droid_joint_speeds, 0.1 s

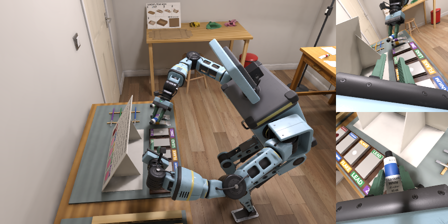R joints 144 52 -109 109 -95 37 20, 617 -161 112, 53 50 -69, 68 -73 -1, 33. L joints 109 26 -52 52 -46 83 -112, 660 108 167, -13 -97 -21, -78 23 -58, 28. Torso joints 256. Base. Camera 736 840 972, -15 -77 -63, -98 20 -1

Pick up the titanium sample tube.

[-0.54, -0.59, 0.70, -0.85, 1.51, 0.29, -2.17, 0.71, -0.11, -0.12, 0.17, 0.14, -0.26, -0.11, -1.25, 0.74, -0.001, 0.000, 0.000, 0.00]
